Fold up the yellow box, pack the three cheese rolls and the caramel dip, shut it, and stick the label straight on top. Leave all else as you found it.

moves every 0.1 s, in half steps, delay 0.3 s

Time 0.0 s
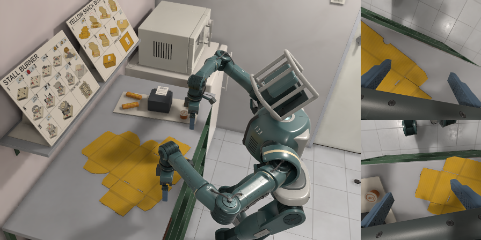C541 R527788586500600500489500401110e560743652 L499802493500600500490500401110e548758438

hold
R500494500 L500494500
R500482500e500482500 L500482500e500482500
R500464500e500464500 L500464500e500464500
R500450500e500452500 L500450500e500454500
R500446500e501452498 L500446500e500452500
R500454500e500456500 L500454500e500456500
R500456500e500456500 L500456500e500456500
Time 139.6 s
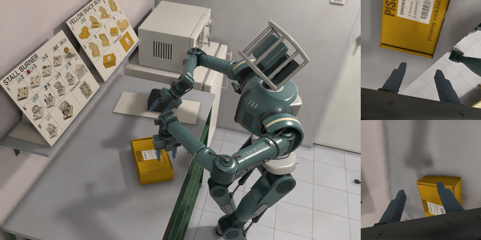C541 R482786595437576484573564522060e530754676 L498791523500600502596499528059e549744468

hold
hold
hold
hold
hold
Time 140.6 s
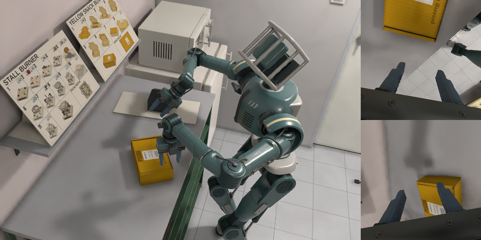C541 R482786595437577485573564522060e530754676 L501787515500600500596500528060e554743463

hold
hold
hold
hold
hold
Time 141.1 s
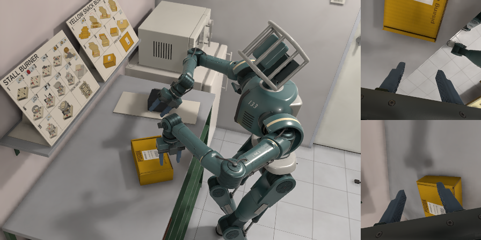C541 R482786595437577485573564522060e530754676 L501787515500600500596500528060e554743463

done
